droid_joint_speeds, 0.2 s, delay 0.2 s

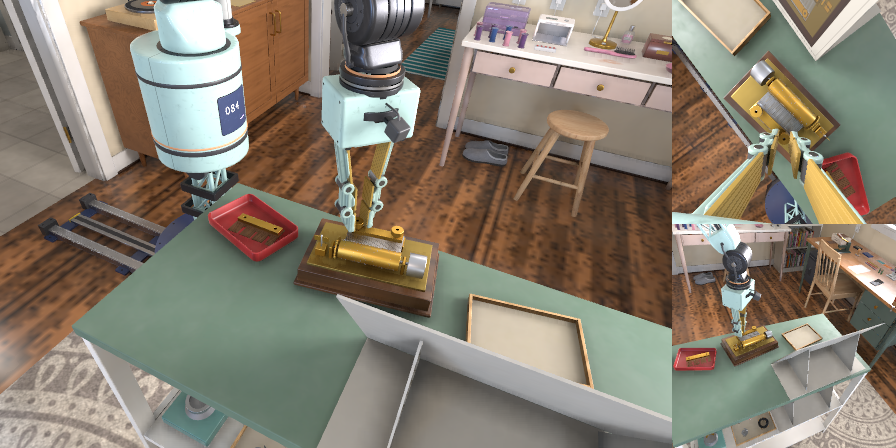R joints 32 42 103 0 35 -167, 687 -406 99, 0 0 -100, -70 -71 0, 21. Torso joints 165. Base. Camera 872 -965 576, -28 71 -65, 91 41 4

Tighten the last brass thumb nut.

[0.00, 0.00, 0.00, 0.00, 0.00, 0.00, 0.91, 0.000, 0.000, 0.000, 0.00]
